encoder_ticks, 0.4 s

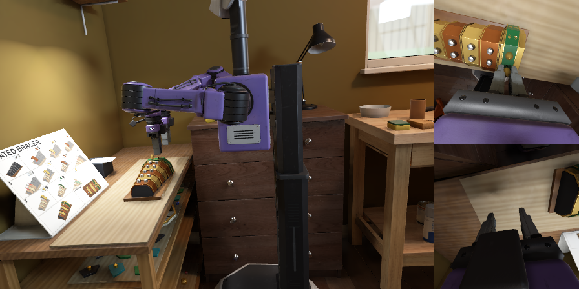R joints 126 61 48 115 -53 -89 -113, 454 -276 130, 0 0 -100, -9 100 0, 53. L joints 99 4 80 88 70 98 57, 436 -83 131, 0 0 -100, 9 -100 0, 15. Torso joints 691. Base. Camera -12 1118 444, 15 -96 -24, -99 -13 -8
3477,2746,2594,3359,1445,1037,767,53,3173,2099,2957,3044,2841,3158,2696,15,691,0,0,2048

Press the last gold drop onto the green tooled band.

3477,2746,2594,3359,1445,1036,767,53,3145,2093,2942,3036,2826,3133,2707,8,691,0,0,2048
